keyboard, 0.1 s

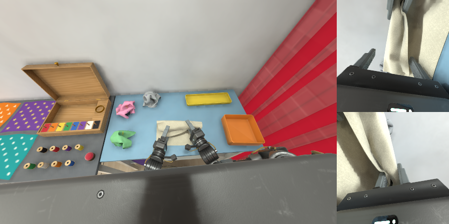R 117 614 314, -43 6 90, 0 -100 7, 26. L -4 625 262, 34 9 94, 1 100 -10, 92. Base. Head -5 57. Camera 688, 0 84 54, 100 0 0

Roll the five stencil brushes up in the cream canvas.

R> x2 L> a1 r1 s2
